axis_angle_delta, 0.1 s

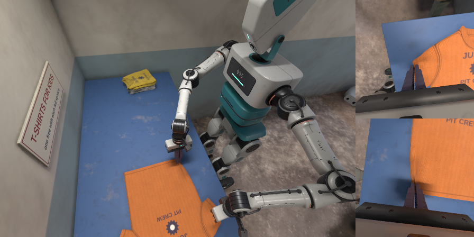R 480 157 16, 0 17 -98, 100 1 0, 4. L 389 472 15, 0 0 -100, 100 2 0, 5. Base. Camera 678 531 858, -26 -60 -76, -94 32 8

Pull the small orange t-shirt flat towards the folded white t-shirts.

right position: 0.1 -0.1 -0.5; rotation: -0.02 0.97 -0.25 0.3; gripper: 0.0
left position: 0.1 0.0 -0.3; rotation: -0.60 0.37 -0.71 0.1; gripper: 0.6
base: 0.0 0.0 0.0
